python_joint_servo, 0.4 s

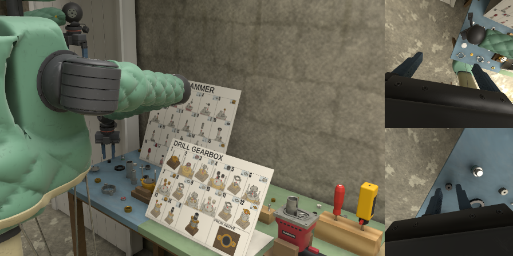R joints 79 -11 -112 71 85 -68 47, 671 353 32, 0 0 -100, 61 -79 0, 31. L joints 101 77 -85 117 -81 102 -141, 625 477 479, 0 0 -100, -3 -100 0, 110. Torso joints 745. Base. Camera -545 -954 762, 78 53 -32, 57 -82 1
right.servo_j([1.374, -0.185, -1.949, 1.239, 1.483, -1.182, 0.823])
right.gripper.move(0.031)
left.servo_j([1.756, 1.347, -1.491, 2.049, -1.420, 1.779, -2.453])
left.gripper.move(0.110)
torso.move(0.745)
base.move(0.000, 0.000, 0.000)

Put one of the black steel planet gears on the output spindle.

right.servo_j([1.359, -0.194, -1.972, 1.217, 1.480, -1.159, 0.817])
left.servo_j([1.755, 1.348, -1.492, 2.050, -1.421, 1.778, -2.453])
